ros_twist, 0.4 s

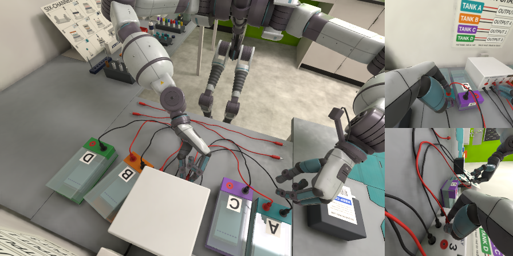R 947 31 72, 82 -1 -58, 1 100 0, 0, tips 21 44 152, 25 70 155, 9 54 84. L 904 299 143, 4 -57 -82, -100 -8 1, 5, tips 21 -40 153, 24 -76 155, 8 -54 93. Base. Camera 1173 101 632, -60 -17 -78, -33 94 4

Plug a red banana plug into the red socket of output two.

right_twist: {linear: {x: 0.031, y: -0.006, z: -0.002}, angular: {x: 0.00, y: 0.00, z: 0.00}}
right_gripper: {position: 0.000}
right_thumb: {thumb_x: 0.000, thumb_y: 0.000, thumb_z: 0.000}
right_index: {index_x: 0.000, index_y: 0.000, index_z: 0.000}
right_middle: {middle_x: 0.000, middle_y: 0.000, middle_z: -0.006}
left_twist: {linear: {x: 0.000, y: 0.000, z: 0.000}, angular: {x: 0.00, y: 0.00, z: 0.00}}
left_gripper: {position: 0.006}
left_thumb: {thumb_x: 0.000, thumb_y: 0.000, thumb_z: 0.000}
left_index: {index_x: 0.000, index_y: 0.000, index_z: 0.000}
left_middle: {middle_x: 0.000, middle_y: 0.000, middle_z: 0.000}
cmd_vel: {linear: {x: -0.001, y: 0.000}, angular: {z: 0.000}}
